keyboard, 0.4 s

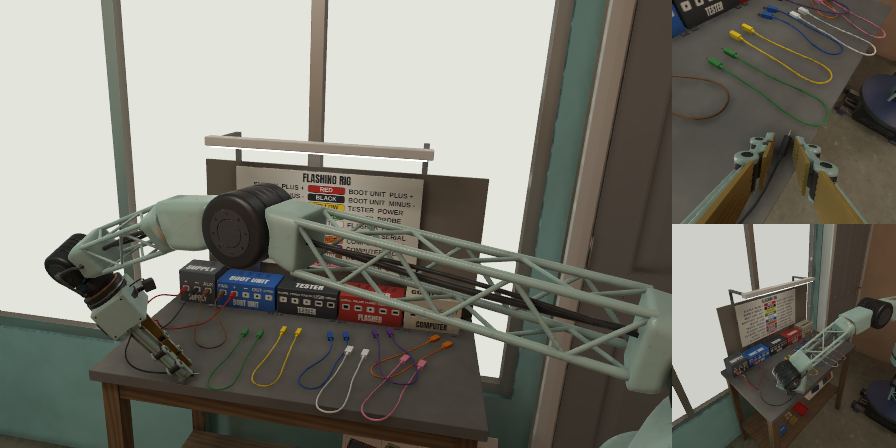R -337 665 1037, 55 82 17, 29 0 -96, 30. Camera 694, 1 28 96, 100 -4 0

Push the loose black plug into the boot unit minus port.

> x30
